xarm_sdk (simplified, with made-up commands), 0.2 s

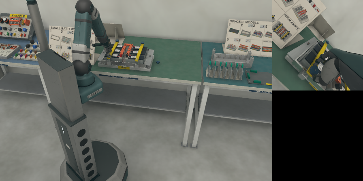R 463 247 972, 4 -6 -100, 81 59 0, 9, tips 9 29 123, 24 64 125, 7 44 67. Base. Camera -552 -1098 1947, 54 56 -63, 71 -71 -1
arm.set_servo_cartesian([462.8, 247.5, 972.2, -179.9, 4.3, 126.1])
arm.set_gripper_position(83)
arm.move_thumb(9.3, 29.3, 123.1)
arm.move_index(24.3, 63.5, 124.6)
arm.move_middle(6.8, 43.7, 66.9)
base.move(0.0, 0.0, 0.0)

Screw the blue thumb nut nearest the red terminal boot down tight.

arm.set_servo_cartesian([461.3, 248.1, 973.2, -179.9, -0.6, 118.6])
arm.set_gripper_position(0)
arm.move_thumb(19.8, 56.9, 112.4)
arm.move_index(20.0, 38.3, 113.2)
arm.move_middle(6.8, 43.7, 65.8)
